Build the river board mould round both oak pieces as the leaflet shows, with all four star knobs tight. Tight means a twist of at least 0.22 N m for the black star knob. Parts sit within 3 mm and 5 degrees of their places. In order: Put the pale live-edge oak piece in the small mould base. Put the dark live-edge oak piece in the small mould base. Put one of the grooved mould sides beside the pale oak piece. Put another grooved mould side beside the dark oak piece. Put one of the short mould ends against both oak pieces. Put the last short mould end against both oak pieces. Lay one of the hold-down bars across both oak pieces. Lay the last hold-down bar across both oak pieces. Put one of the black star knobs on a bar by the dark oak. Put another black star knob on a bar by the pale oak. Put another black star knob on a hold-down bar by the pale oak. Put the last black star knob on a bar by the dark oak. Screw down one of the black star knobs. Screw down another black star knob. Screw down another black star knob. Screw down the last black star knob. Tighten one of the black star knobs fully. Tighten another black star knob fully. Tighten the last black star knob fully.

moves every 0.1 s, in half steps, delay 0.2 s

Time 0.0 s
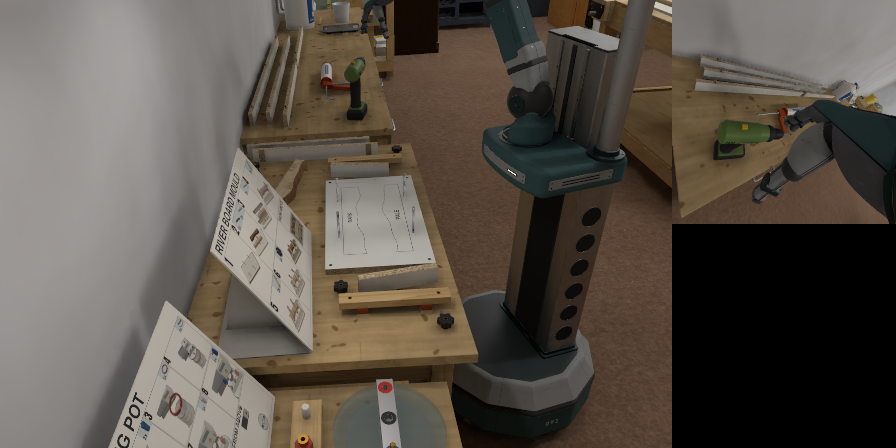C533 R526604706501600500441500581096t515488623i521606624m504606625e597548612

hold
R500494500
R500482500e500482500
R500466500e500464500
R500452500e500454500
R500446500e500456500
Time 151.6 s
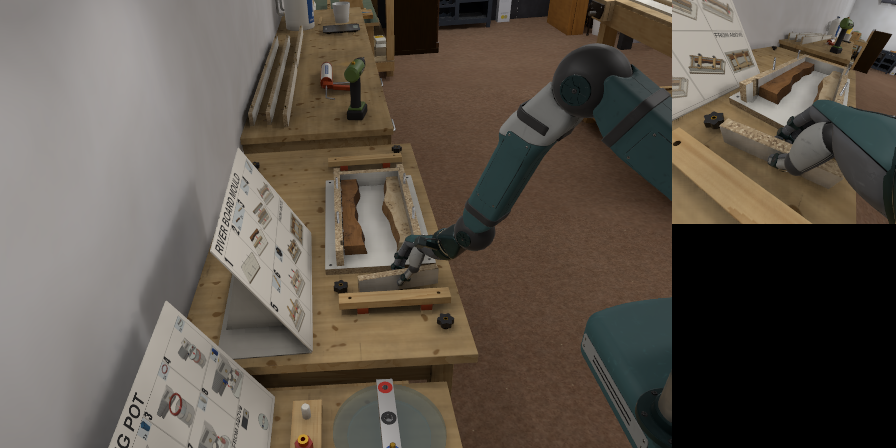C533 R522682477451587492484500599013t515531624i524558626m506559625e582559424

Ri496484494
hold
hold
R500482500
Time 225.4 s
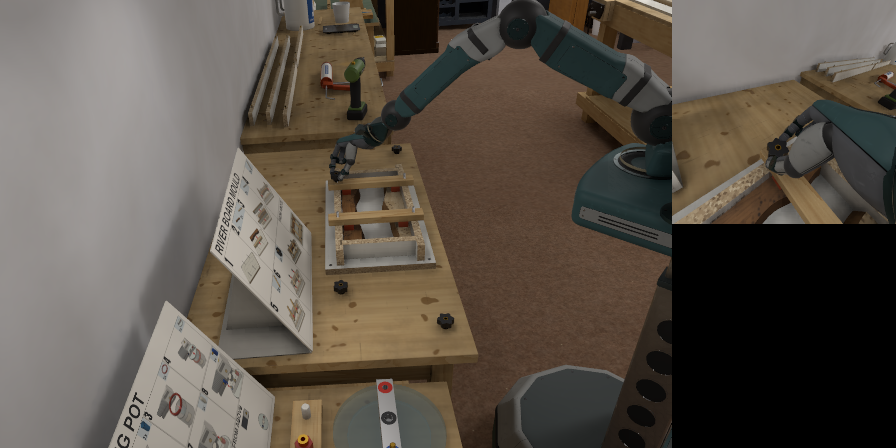C533 R489663568457587475449500586021t516523625i515572625m506545563e591563529

R500496500t500499500m500500506
R502484503m500500506
R504470509502500499500t500498500i500502500
R513468521503500498500
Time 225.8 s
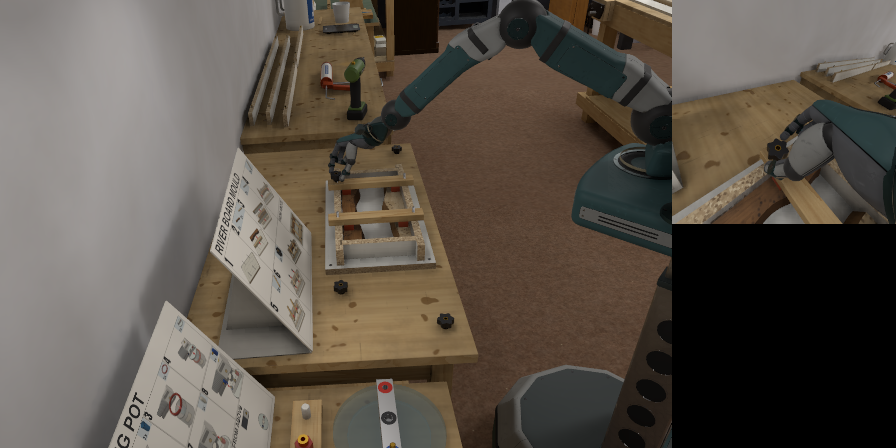C533 R489662569457587475449500586025t515519625i515575625m506544572e591563529

R521472535506500495500m500500501
R532486553508500491500
R542498571510500490500
R549506583511500487500
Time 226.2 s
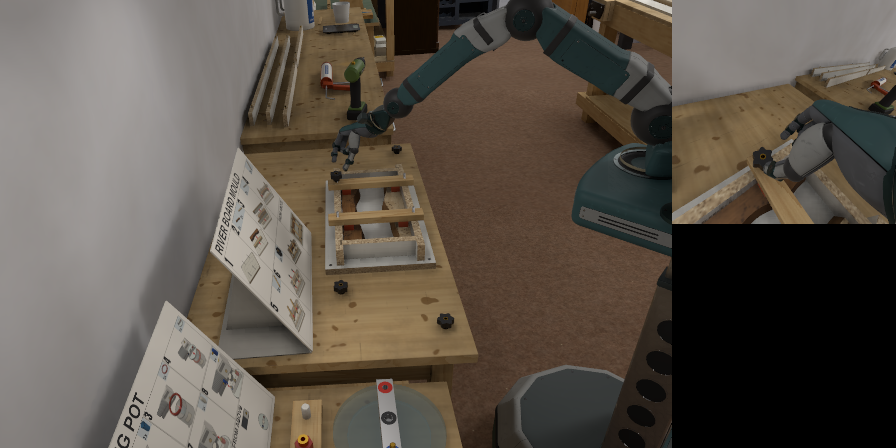C533 R494657576460589478448498586028t515517625i515576625m506544574e594559531

R552512591512498486500
R554518594512498486500
R554520594511498484500
R554518594509498486500
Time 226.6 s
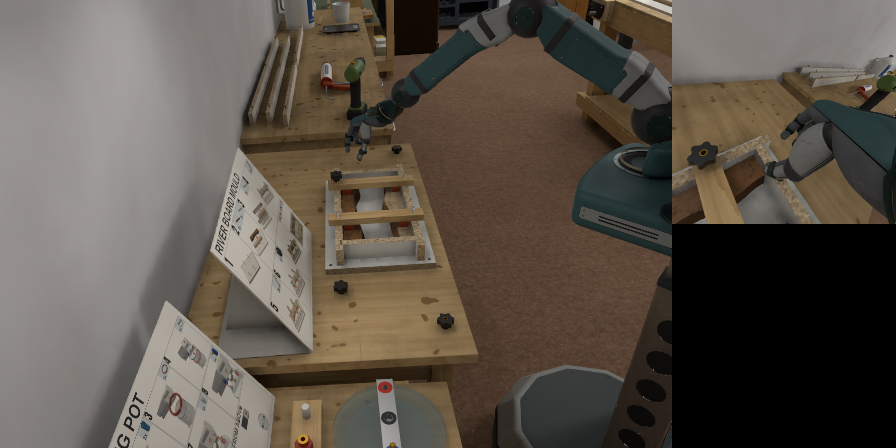C533 R505659595469594485447496585028t515517625i515577625m506544574e598561539

R556516593509498486500
R556518593509498486500
R554518594509498486500
R554520594509498486500
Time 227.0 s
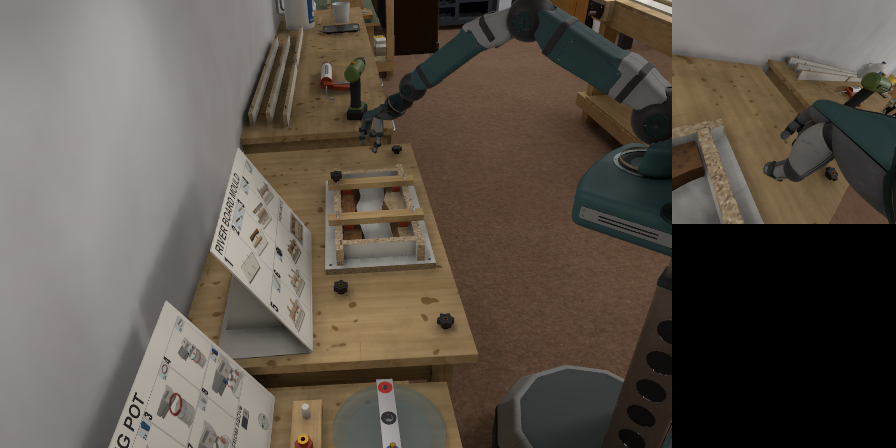C533 R516663614480598492445496584028t515517625i515577625m506544574e601566547

R556518593508496487500
R556518593507496485500
R553520592507496485500
R550524585506496488500
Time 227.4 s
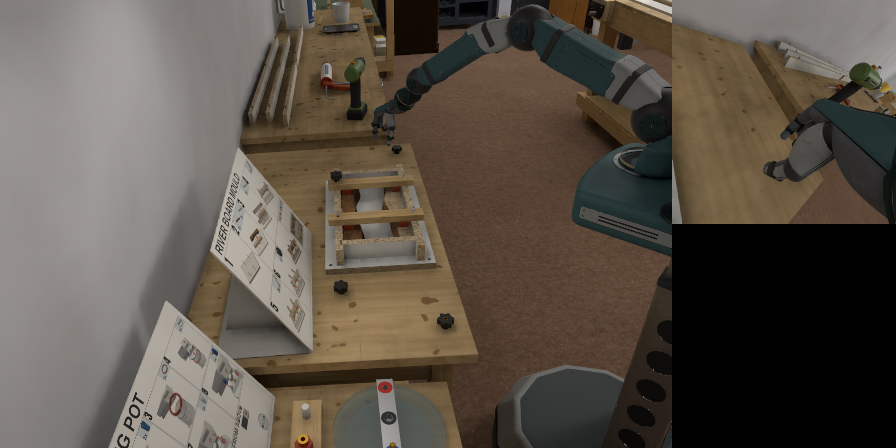C533 R528667634491600496443498582028t515517625i515577625m506544574e604575556

R543528572504496489500
R531530552504496492500
R517530530
R509518513502500499500
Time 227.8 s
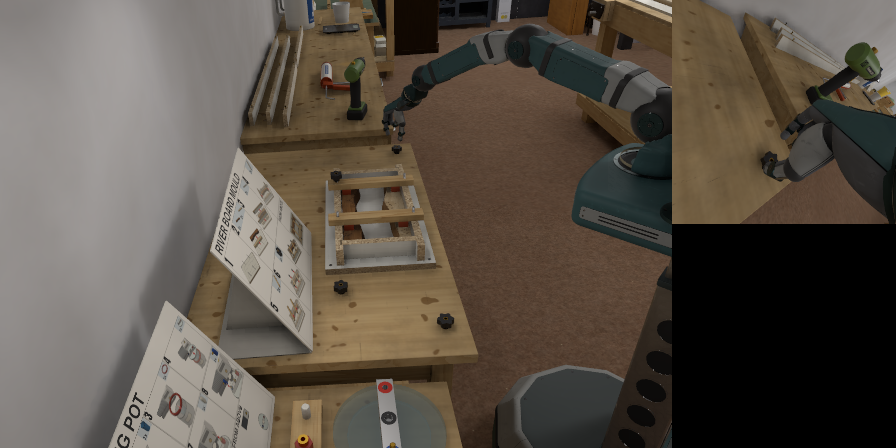C533 R537673649499600499440500580028t515517625i515577625m506544574e607587563

hold
hold
R500500500
hold
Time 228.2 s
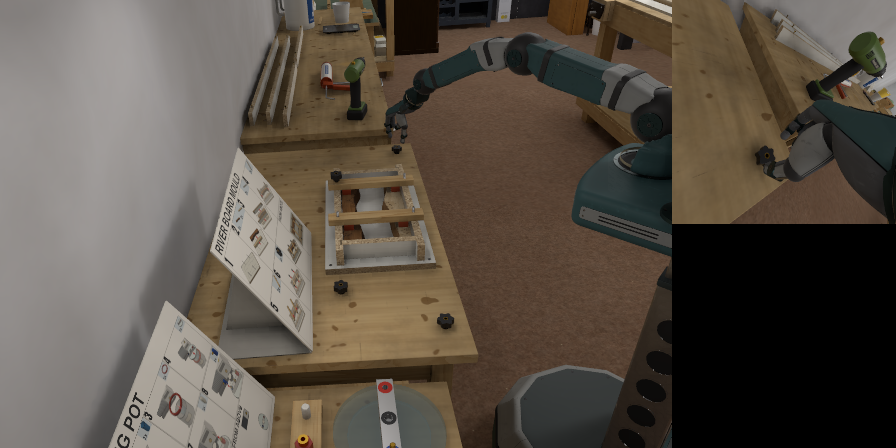C533 R538676651500600500440500580028t515517625i515577625m506544574e607589564

R500504500503496498500
R499508498504490495500
R498514497505488494500
R498518497505488494500
R500524497504492495500
